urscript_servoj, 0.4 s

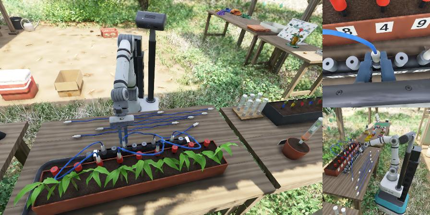R joints -4 2 115 20 19 -27, 613 61 87, 70 16 -70, 24 -97 2, 12. Torso joints 186. Base. Camera 1111 208 726, -77 3 -64, -2 100 6
servoj([-0.0638, 0.0343, 2.0000, 0.3562, 0.3388, -0.4756])
rq_move(226)
set_torso([0.186])
set_base([0.000, 0.000, 0.0000])

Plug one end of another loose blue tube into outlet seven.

servoj([-0.0648, 0.0519, 2.0056, 0.3589, 0.3270, -0.4817])
rq_move(255)
set_base([0.000, 0.000, 0.0003])
